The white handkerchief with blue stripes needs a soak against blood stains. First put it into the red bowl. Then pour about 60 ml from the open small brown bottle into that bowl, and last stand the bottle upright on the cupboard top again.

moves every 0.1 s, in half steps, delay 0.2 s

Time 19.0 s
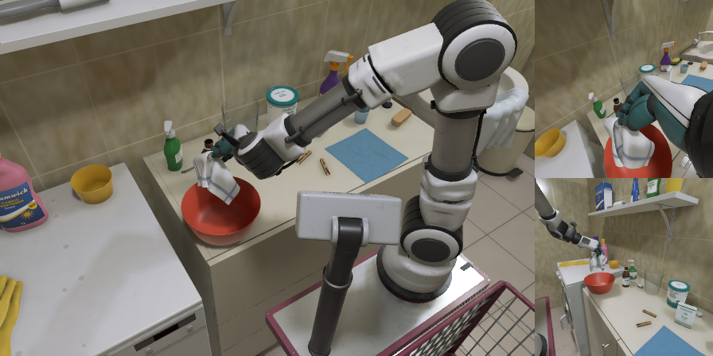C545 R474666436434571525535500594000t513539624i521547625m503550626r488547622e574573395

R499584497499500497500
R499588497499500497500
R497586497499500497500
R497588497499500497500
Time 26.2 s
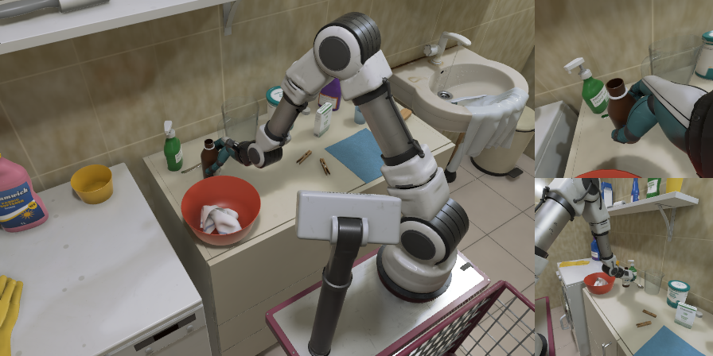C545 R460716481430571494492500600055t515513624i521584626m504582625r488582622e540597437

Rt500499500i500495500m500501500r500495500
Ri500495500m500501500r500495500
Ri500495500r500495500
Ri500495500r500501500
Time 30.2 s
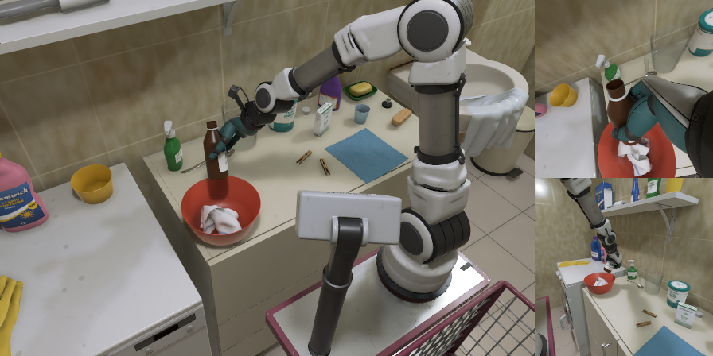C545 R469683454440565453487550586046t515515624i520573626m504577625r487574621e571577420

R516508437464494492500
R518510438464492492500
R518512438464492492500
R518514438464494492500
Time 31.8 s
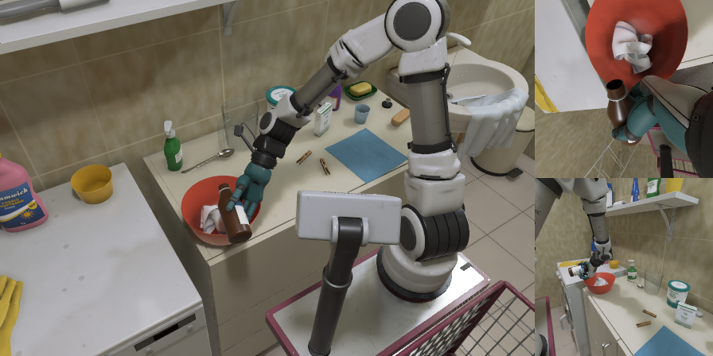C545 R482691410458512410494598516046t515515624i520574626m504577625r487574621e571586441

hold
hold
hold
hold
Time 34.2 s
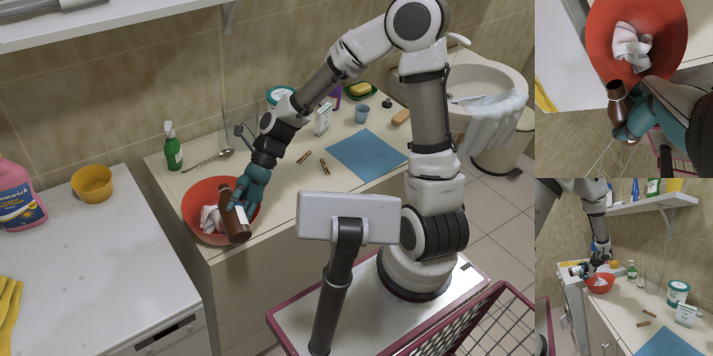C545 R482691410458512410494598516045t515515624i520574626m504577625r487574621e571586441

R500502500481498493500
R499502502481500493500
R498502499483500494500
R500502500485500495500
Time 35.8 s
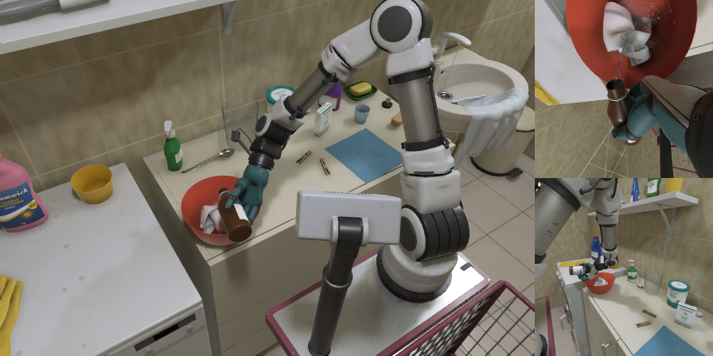C545 R482692410458496409502600495045t515515625i520574626m504577625r487574621e568593451

hold
hold
hold
hold
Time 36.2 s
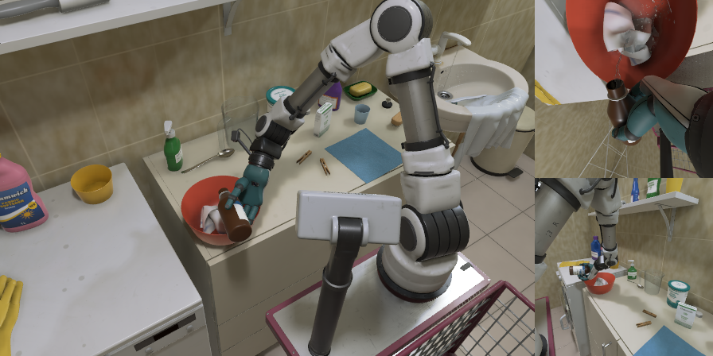C545 R482692410458496409502600495045t515515625i520574626m504577625r487574621e568593451

hold
hold
hold
hold
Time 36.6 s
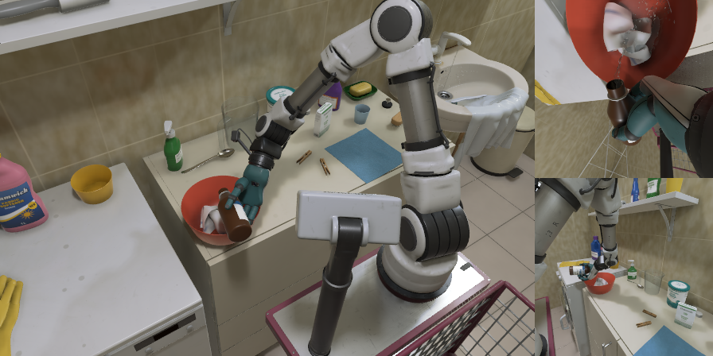C545 R482692410458496409502600495045t515515625i520574626m504577625r487574621e568593451

hold
R498498499495500497500e500514520
R497500501486500496500e495522529
R499502502485500495500e492522527
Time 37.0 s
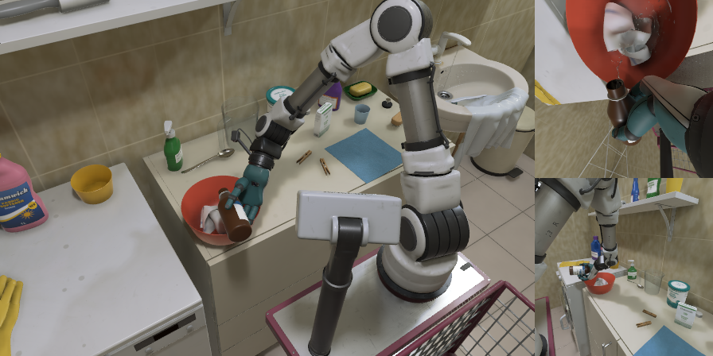C545 R482692410458496409502600495045t515515625i520574626m504577625r487574621e568593451

R500502500486500496500
hold
R501498498498500499500
R499496497
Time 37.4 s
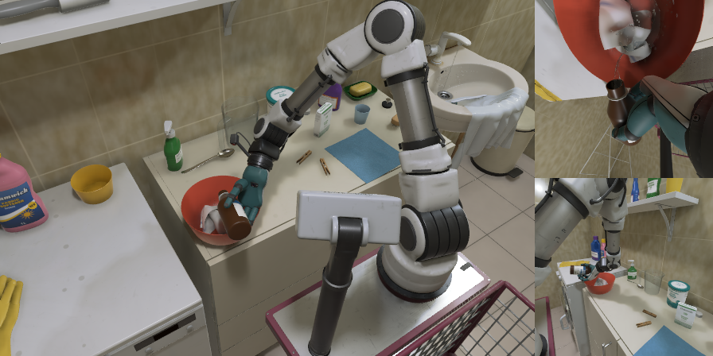C545 R482692411458488410506599484045t516515625i520574626m504577625r487574621e566597457

hold
hold
hold
hold
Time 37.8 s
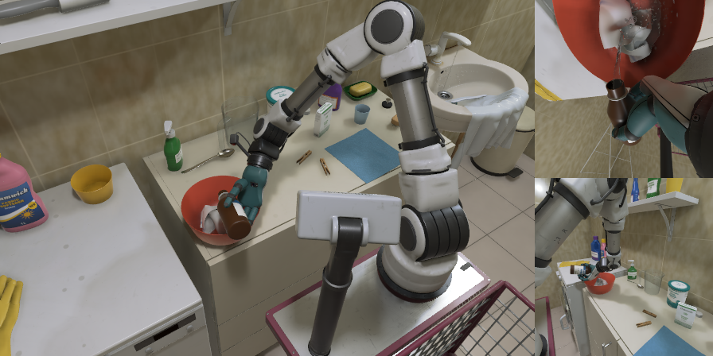C545 R481692411458488410506599484045t516515625i520574626m504577625r487574621e566597457

hold
hold
hold
hold
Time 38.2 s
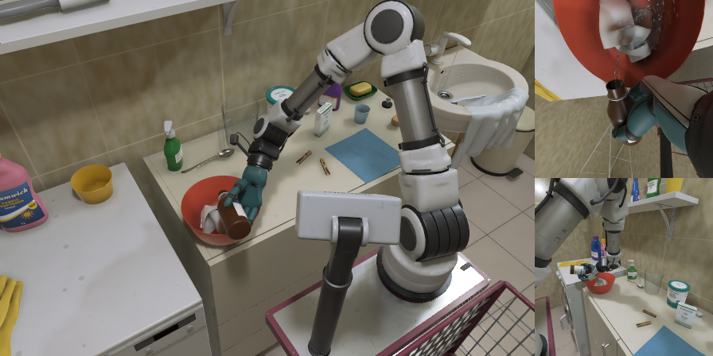C545 R481692411458488410506599484045t516515625i520574626m504577625r487574621e566597457

hold
hold
hold
hold
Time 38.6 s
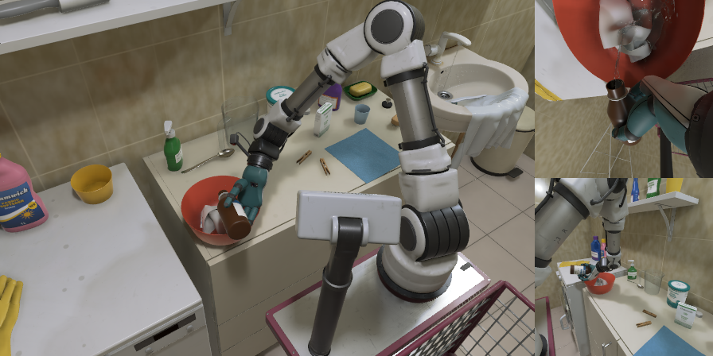C545 R481692411458488410506599484045t516515625i520574626m504577625r487574621e566597457

R503494495514500504500
R502492492526500510500
R502490492531500510500
R501490494529500509500
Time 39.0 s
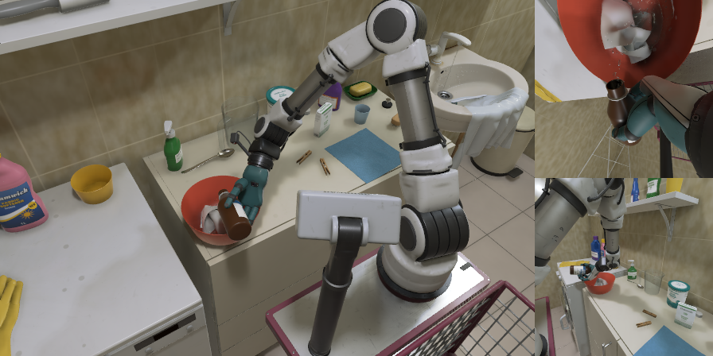C545 R482692411458493409503599491045t516515625i520574626m504577625r487574621e567596456

R501490494528500511500
R502492496524500509500
R501494498515500505500
hold
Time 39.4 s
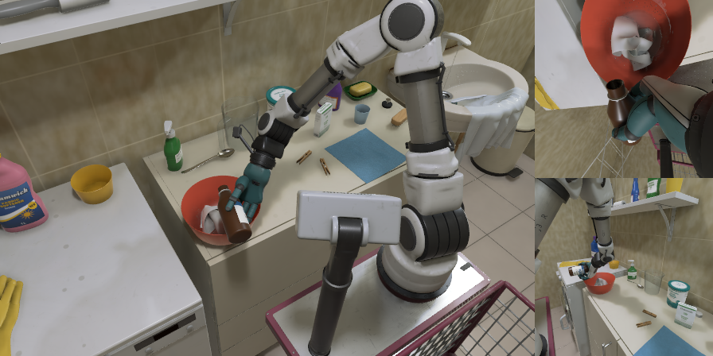C545 R482691410459507409496599510045t516515625i520574626m504577625r487574621e570588445

hold
hold
hold
hold
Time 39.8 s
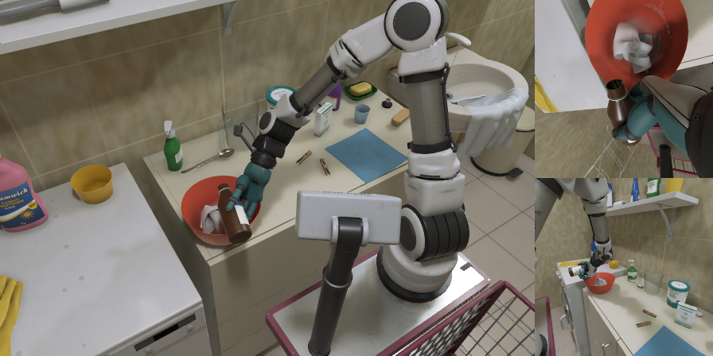C545 R482691410458512410494598516045t516515625i520574626m504577625r487574621e571586442

hold
hold
hold
hold
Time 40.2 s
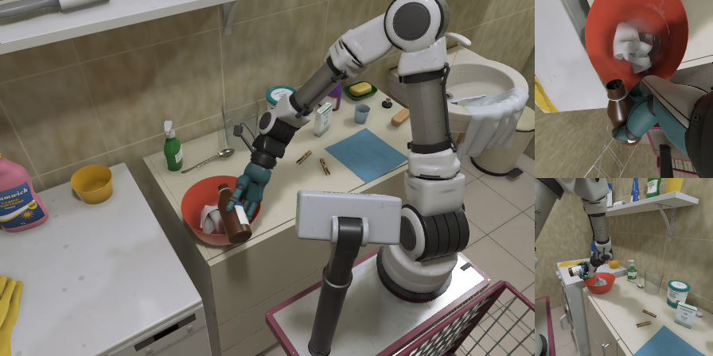C545 R482691410458512410494599516045t515515625i520574626m504577625r487574621e571586442

hold
hold
hold
hold
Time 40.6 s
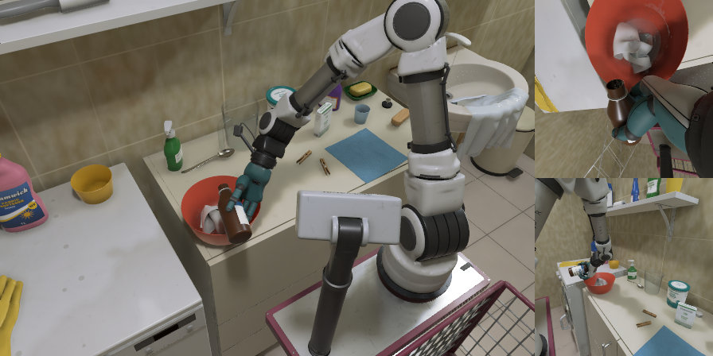C545 R482691410458512410494599516045t515515625i520574626m504577625r487574621e571586442

hold
hold
hold
hold
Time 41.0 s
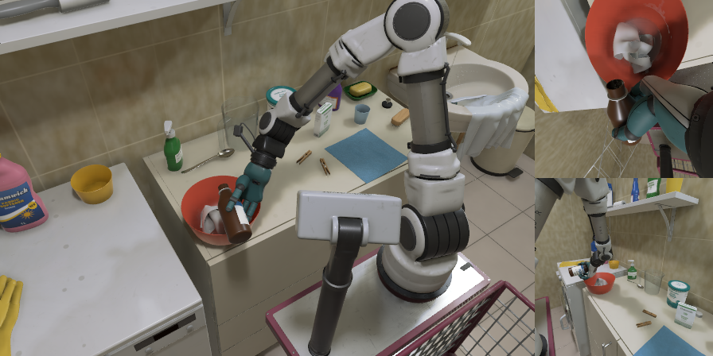C545 R482691410458512410494599516045t516515625i520574626m504577625r487574621e571586442

hold
hold
hold
hold
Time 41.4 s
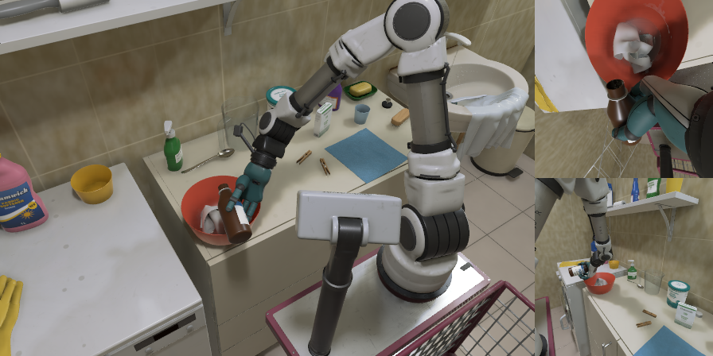C545 R482691410458512410494599516045t515515625i520574626m504577625r487574621e571586442

hold
hold
hold
hold
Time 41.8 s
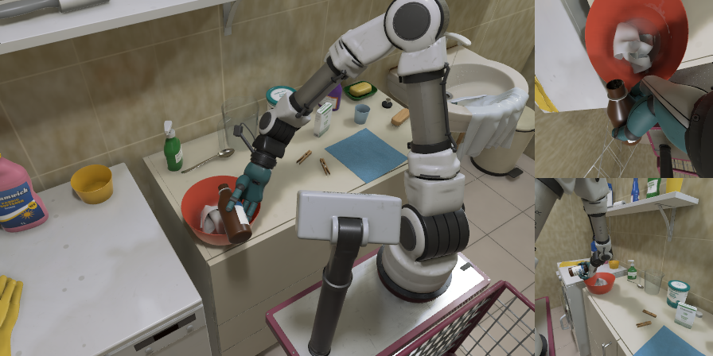C545 R482691410458512410494599516045t515515625i520574626m504577625r487574621e571586442

hold
hold
hold
hold
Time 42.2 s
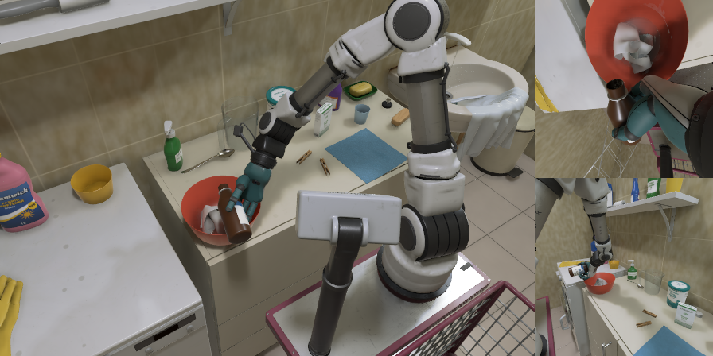C545 R482691410458512410494599516045t515515625i520574626m504577625r487574621e571586442

hold
hold
hold
hold
